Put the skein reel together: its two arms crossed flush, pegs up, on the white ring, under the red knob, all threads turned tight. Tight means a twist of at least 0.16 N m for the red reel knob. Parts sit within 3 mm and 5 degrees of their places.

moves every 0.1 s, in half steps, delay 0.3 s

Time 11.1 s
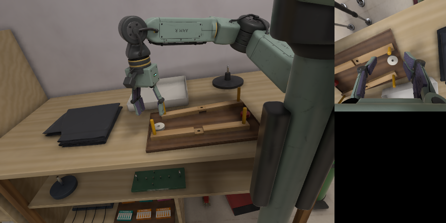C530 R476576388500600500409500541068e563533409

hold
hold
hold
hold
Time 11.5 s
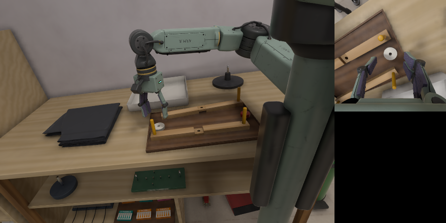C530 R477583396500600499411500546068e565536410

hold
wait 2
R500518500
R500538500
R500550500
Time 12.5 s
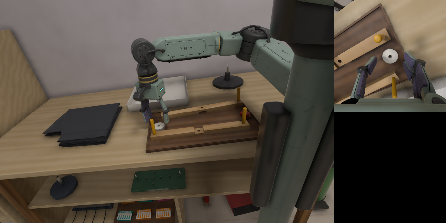C530 R477591396500600500411500546068e565539410

hold
R500500500
R500500500500500500460
R500500500500500500460
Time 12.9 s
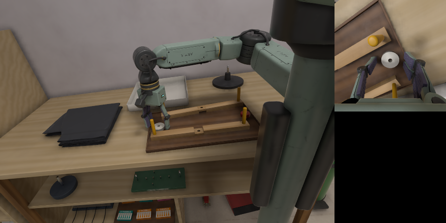C530 R477596395500600500411500546068e566542411

R500500500500500500460
R500500500500500500460
R500500500500500500460
R500500500500500500460
R500500500500500500490
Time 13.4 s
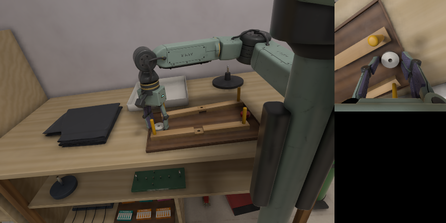C530 R477596395500600500411500546053e566542411

R500500500500500500490
R500500500500500500490
hold
hold
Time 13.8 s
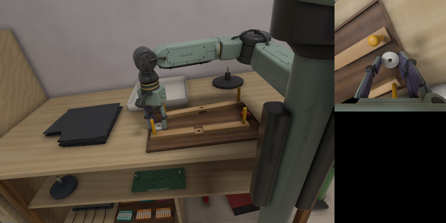C530 R477596395500600500411500546043e566542411

hold
R502468501
R503436503500502500500
R513410512500504500500
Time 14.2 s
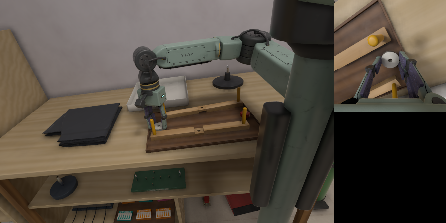C530 R477596395500600500411500546043e566542411

R524402524500508500500
R539402538500516500500
R551412548501520498500
R562426560501524498500
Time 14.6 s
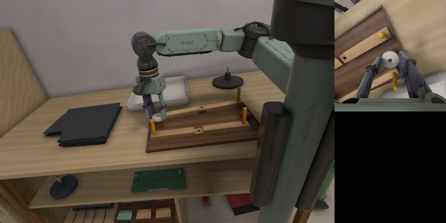C530 R478582397500600500412500548043e566537410

R569440564500524500500e556482493
R575450570500526500500
R577460572501526498500
R578468575501524498500
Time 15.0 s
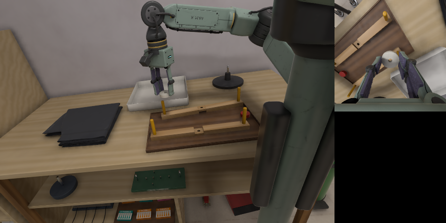C530 R489565407500600500420500560043e575528408

R580474575501524498500
R582480576500524500500
R580484575500524500500
R580488577501524498500e545486480
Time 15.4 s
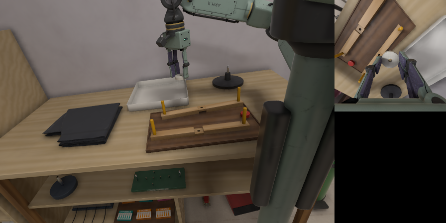C530 R506557422500600500432500573043e588526406

R581492578501524498500e543474475
R583496578502524499500e537482480
R583500578502524501500e531496488
R583504578500524500500
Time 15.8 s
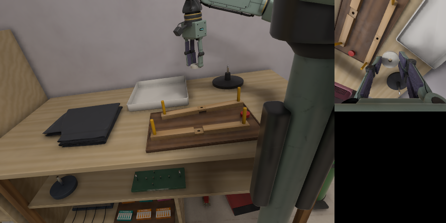C530 R523554438500600499446501584043e599525403

R582508576501524498490
R582510576502526499490
R580514575502526499490
R581520578500524500500
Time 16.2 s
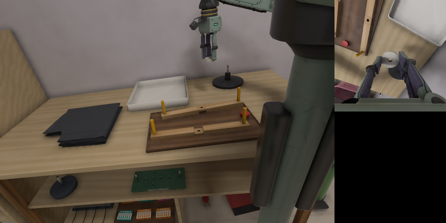C530 R540554454499600499461501592041e605523399

R581524578500524500500
R578532575502524499500
R574538569502524499500
R557542554502520499500
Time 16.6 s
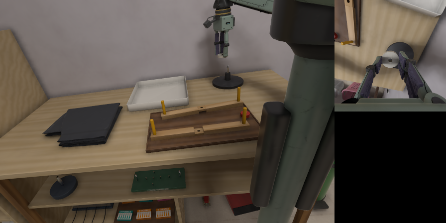C530 R557557470499600499478501598041e607525400

R534540535502514499500
R512526516
R502510507501502498500
hold
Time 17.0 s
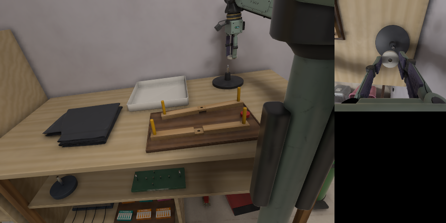C530 R571565482499600499494500600041e605529402

R498500499
R498500499
R492502500
R482506499
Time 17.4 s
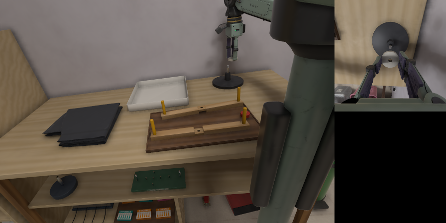C530 R572567483500600500496500600041e604530403

R473510498
R473512498
R479514500
R485514500
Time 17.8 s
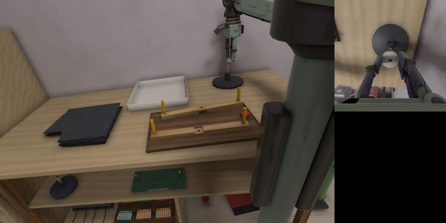C530 R570568483500600500496500600041e604531403

R492518500
R496520499
R500522500
R500520500
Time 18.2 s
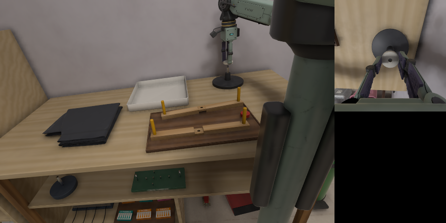C530 R566571483500600500496500600041e602532404

R500522500
R500522500
R500524500
R502534501
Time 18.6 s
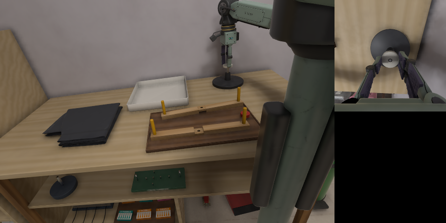C530 R565576483500600500496500600041e604534404

R502542501
R502550501
R502554501
hold
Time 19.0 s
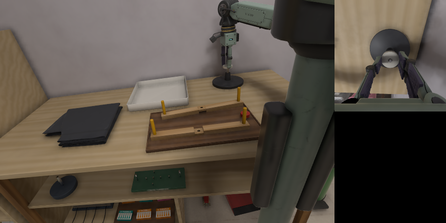C530 R565576483501600502496498600042e605534404

R500518500
hold
hold
hold
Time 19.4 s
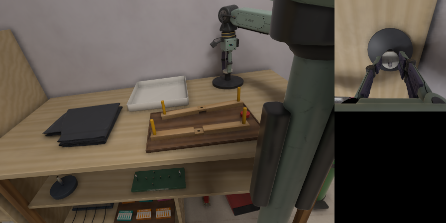C530 R566582483500600500496500600041e606537404

R498504499
R498508499
hold
R500510500
hold
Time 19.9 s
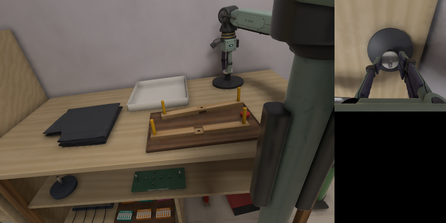C530 R566583483500600500496500600041e606538404

hold
R498508499500500500518
hold
hold
hold
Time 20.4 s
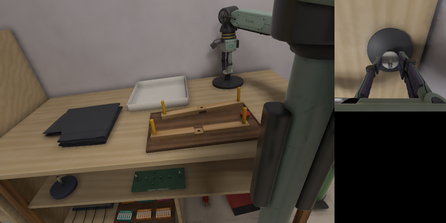C530 R566583483500600500496500600041e606538404

hold
hold
hold
hold
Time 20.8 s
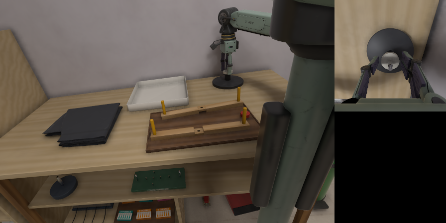C530 R565584483500600500496500600060e607538404

R499468498
R495436488
R484416462
R473426434500502500492
R465444413
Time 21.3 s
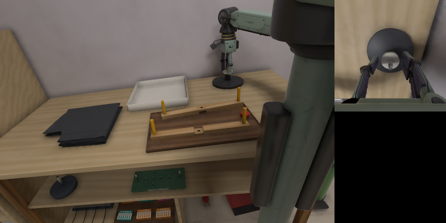C530 R566583483500600500496500600060e606538404

R461464399
R459482392
R456492387
R455500389
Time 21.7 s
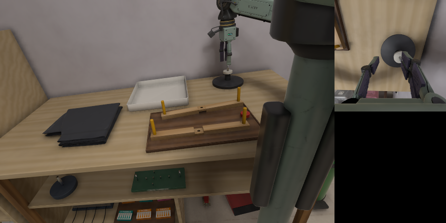C530 R561567471500600501497499600053e611529399

R454506387496502501500
R455512389
R455516389
R455520389e510500493
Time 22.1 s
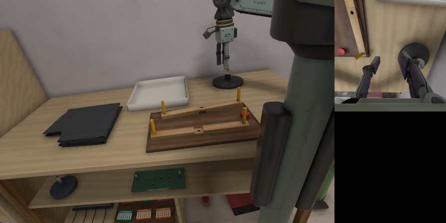C530 R551565449500600502497498600052e620526393

R455522389e505502497
R455526391
R455528389498502501500
R455530389
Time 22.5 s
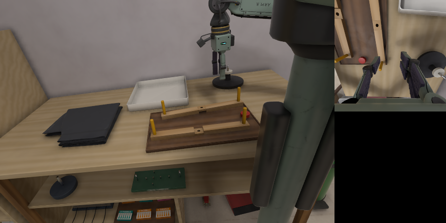C530 R542567427501600501497499600052e623525390

R457534392
R457538396e470498518
R459542398e461522534
R465540419e460530536
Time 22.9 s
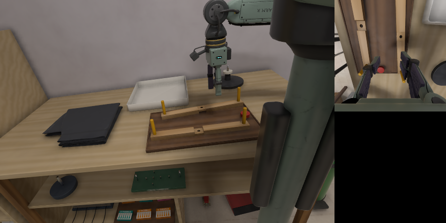C530 R533573405500600501498499600052e622523391

R477536443e470520525
R488522469
R495510488
hold
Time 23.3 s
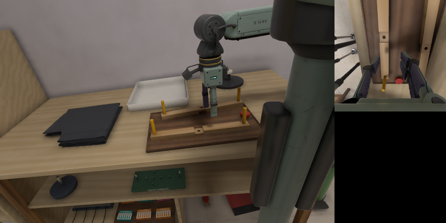C530 R525581385500600501498499600052e614525396

hold
hold
hold
R500520500
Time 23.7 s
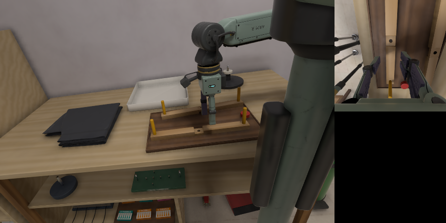C530 R523584381500600500498500600052e612526397

R500540500
R500550500
R499546502
R500538500
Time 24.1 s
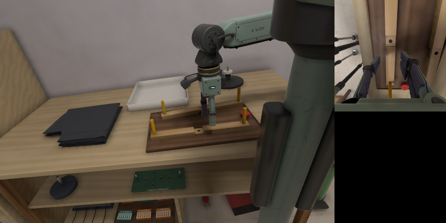C530 R524586381500600500498500600052e612527398

R500528500
R500514500
hold
hold
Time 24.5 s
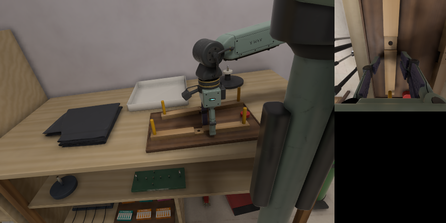C530 R523595381500600500498500600052e612530399

R500500500500502500460
R500500500500502500460
R500500500500500500460
R500500500500500500460
R500500500500500500460
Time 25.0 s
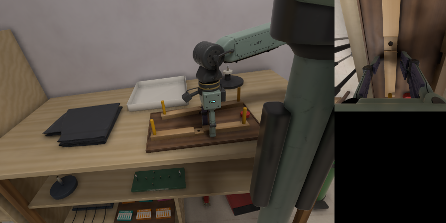C530 R523596381500600500499500600052e612531399

hold
hold
hold
hold
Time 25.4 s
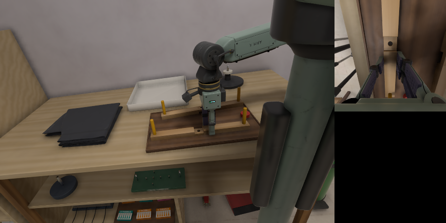C530 R523596381500600500499500600030e612531399

hold
hold
hold
R501470502
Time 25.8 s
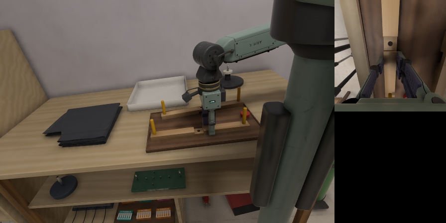C530 R523596381500600500499500600029e612531399

R504440507
R512418524
R521414544
R530422563
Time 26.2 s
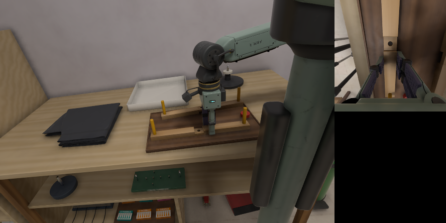C530 R524595382500600500499500600029e612530399

R536434575
R540448585501510498500
R542458591502518499500
R545466594502526501500
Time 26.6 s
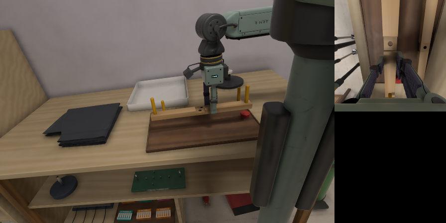C530 R527578390500600500499500600029e617526394

R545472594502530501500
R548478599500532500500e513502491
R545482596501530498500e505502497
R548486599502532499500
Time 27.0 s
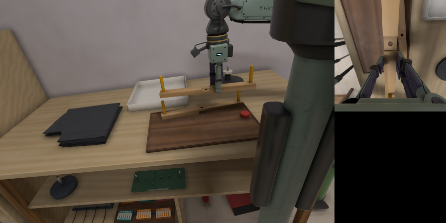C530 R536568407500600500509500600029e623525390

R546488599502532499500
R546492599502532501500
R546496601502532501500
R546500599502532499500
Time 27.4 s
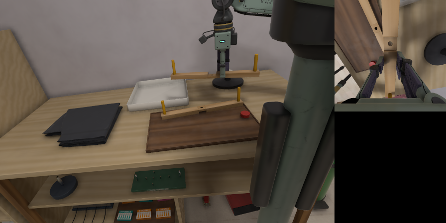C530 R546564428500600499532501595029e625526389

R547502597502530499500
R546508599502532499500
R545514596502530501500
R535520575502524499500
